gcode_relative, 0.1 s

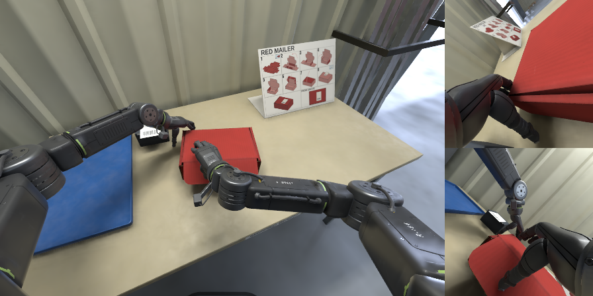R 489 71 887, 48 26 -84, 74 40 55, 81, tips 13 -11 103, 18 85 105, 4 90 105, -11 90 102, -24 87 86. L 654 151 832, 6 -7 -100, -69 72 -9, 81, tips 13 11 103, 18 -89 104, 3 -90 105, -11 -90 103, -23 -87 86. Base. Head 0 47. Camera 134 1 1335, 68 0 -73, 0 -100 0

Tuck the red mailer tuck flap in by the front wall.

T1 G91 G1 X5.6 Y0.8 Z-1.9 A0.6 B-0.6 C0.0 S80.6
T2 G91 G1 X-1.4 Y0.4 Z-0.1 A0.0 B0.0 C0.2 S80.6
